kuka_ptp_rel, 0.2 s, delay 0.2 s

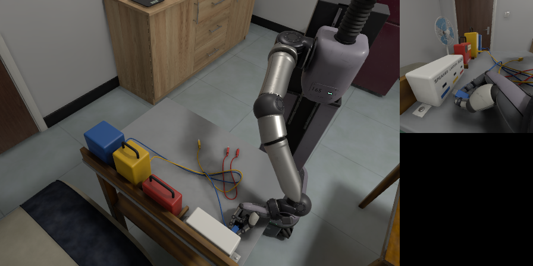R joints 82 5 52 58 50 94 16, 622 -141 11, 74 -33 -58, -34 -94 9, 6, tips 14 25 105, 13 50 106, 5 37 56, -8 35 49. Torso joints 707. Base. Camera 992 -169 788, -65 -20 -73, -36 93 7

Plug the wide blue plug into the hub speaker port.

PTP_REL {A1 1.62, A2 0.88, A3 0.33, A4 2.72, A5 0.42, A6 1.27, A7 0.31}
GRIP(0.0)
